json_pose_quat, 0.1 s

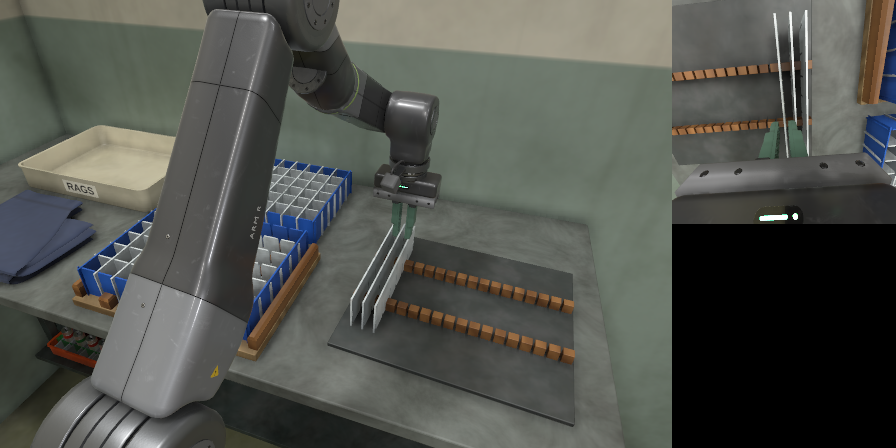R 628 -113 137, 0 0 -100, 4 100 0, 12. Base. Camera -76 -238 630, 78 29 -56, 35 -94 0
{"arm": {"position": [0.628, -0.113, 0.137], "rotation": [0.000, 0.022, 1.000, 0.001], "gripper": 0.012}, "base": [0.000, 0.000, 0.000]}

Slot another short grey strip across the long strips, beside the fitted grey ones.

{"arm": {"position": [0.629, -0.113, 0.100], "rotation": [0.000, 0.026, 1.000, 0.001]}}
